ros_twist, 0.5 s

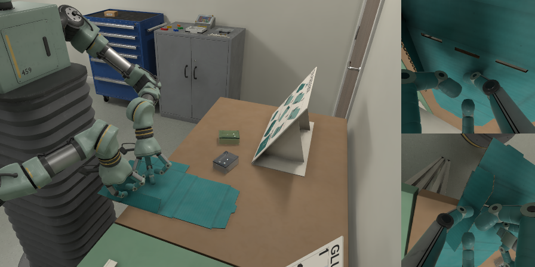R 443 -95 35, 2 18 -98, 8 98 18, 11, tips 0 2 146, 17 9 108, -16 10 109. L 480 12 15, 31 -33 -89, -60 66 -45, 10, tips 0 -1 146, 16 -10 108, -16 -10 108. Base. Camera 926 -646 688, -32 79 -53, 92 38 1

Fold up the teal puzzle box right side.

right_twist: {linear: {x: -0.001, y: 0.008, z: -0.010}, angular: {x: -0.04, y: 0.01, z: 0.01}}
right_gripper: {position: 0.013}
right_thumb: {thumb_x: 0.000, thumb_y: 0.000, thumb_z: 0.000}
right_index: {index_x: 0.000, index_y: 0.000, index_z: 0.000}
right_middle: {middle_x: 0.000, middle_y: 0.000, middle_z: 0.000}
left_twist: {linear: {x: -0.001, y: 0.000, z: 0.001}, angular: {x: 0.00, y: 0.00, z: 0.00}}
left_gripper: {position: 0.025}
left_thumb: {thumb_x: 0.000, thumb_y: 0.005, thumb_z: 0.000}
left_index: {index_x: 0.000, index_y: 0.000, index_z: 0.000}
left_middle: {middle_x: 0.000, middle_y: 0.000, middle_z: 0.000}
cmd_vel: {linear: {x: 0.000, y: -0.001}, angular: {z: -0.002}}
